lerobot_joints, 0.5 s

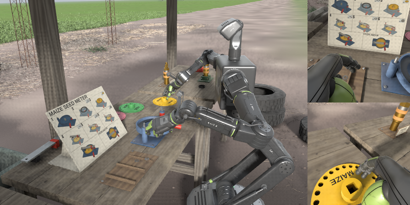R joints 89 81 -114 131 28 -82 148, 414 -397 41, 44 11 -89, 26 -97 1, 66, tips 15 7 124, 24 87 126, 6 87 125, -10 40 66, -22 39 60. L joints -29 65 42 117 91 -61 29, 397 379 143, 10 -58 -81, -99 -16 0, 85, tips 15 3 124, 23 -96 125, 6 -97 125, -10 -40 66, -21 -39 60. Torso joints 379. Base. Camera 296 1534 714, 10 -93 -35, -99 -10 -2
{"right_j1.pos": 88.6, "right_j2.pos": 81.2, "right_j3.pos": -113.7, "right_j4.pos": 131.1, "right_j5.pos": 27.8, "right_j6.pos": -81.7, "right_j7.pos": 147.8, "right_grip.pos": 68, "right_thumb_x.pos": 15.2, "right_thumb_y.pos": 6.6, "right_thumb_z.pos": 124.4, "right_index_x.pos": 23.8, "right_index_y.pos": 87.4, "right_index_z.pos": 125.6, "right_middle_x.pos": 6.0, "right_middle_y.pos": 87.1, "right_middle_z.pos": 125.3, "right_ring_x.pos": -9.9, "right_ring_y.pos": 40.2, "right_ring_z.pos": 66.4, "right_little_x.pos": -21.6, "right_little_y.pos": 39.4, "right_little_z.pos": 59.7, "left_j1.pos": -29.0, "left_j2.pos": 65.1, "left_j3.pos": 42.2, "left_j4.pos": 116.5, "left_j5.pos": 91.3, "left_j6.pos": -61.4, "left_j7.pos": 29.3, "left_grip.pos": 88, "left_thumb_x.pos": 14.8, "left_thumb_y.pos": 3.3, "left_thumb_z.pos": 124.2, "left_index_x.pos": 23.5, "left_index_y.pos": -96.5, "left_index_z.pos": 125.2, "left_middle_x.pos": 6.5, "left_middle_y.pos": -96.6, "left_middle_z.pos": 125.4, "left_ring_x.pos": -9.7, "left_ring_y.pos": -40.2, "left_ring_z.pos": 66.2, "left_little_x.pos": -21.4, "left_little_y.pos": -39.1, "left_little_z.pos": 59.7, "t1.pos": 378.8, "forward.pos": 0.0, "left.pos": 0.0, "turn_left.pos": 0.0}

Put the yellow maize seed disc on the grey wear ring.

{"right_j1.pos": 88.1, "right_j2.pos": 78.5, "right_j3.pos": -116.3, "right_j4.pos": 128.3, "right_j5.pos": 26.1, "right_j6.pos": -80.1, "right_j7.pos": 150.4, "right_grip.pos": 66, "right_thumb_x.pos": 15.2, "right_thumb_y.pos": 9.4, "right_thumb_z.pos": 124.4, "right_index_x.pos": 23.8, "right_index_y.pos": 85.0, "right_index_z.pos": 125.6, "right_middle_x.pos": 6.0, "right_middle_y.pos": 84.2, "right_middle_z.pos": 125.3, "right_ring_x.pos": -10.0, "right_ring_y.pos": 40.9, "right_ring_z.pos": 66.1, "right_little_x.pos": -21.4, "right_little_y.pos": 39.5, "right_little_z.pos": 59.7, "left_j1.pos": -29.0, "left_j2.pos": 65.1, "left_j3.pos": 42.2, "left_j4.pos": 116.5, "left_j5.pos": 91.3, "left_j6.pos": -61.3, "left_j7.pos": 29.3, "left_grip.pos": 89, "left_thumb_x.pos": 15.1, "left_thumb_y.pos": 3.3, "left_thumb_z.pos": 124.1, "left_index_x.pos": 23.4, "left_index_y.pos": -96.1, "left_index_z.pos": 125.9, "left_middle_x.pos": 6.5, "left_middle_y.pos": -96.1, "left_middle_z.pos": 125.2, "left_ring_x.pos": -9.7, "left_ring_y.pos": -40.3, "left_ring_z.pos": 65.5, "left_little_x.pos": -21.0, "left_little_y.pos": -39.1, "left_little_z.pos": 59.0, "t1.pos": 378.9, "forward.pos": 0.0, "left.pos": 0.0, "turn_left.pos": 0.0}
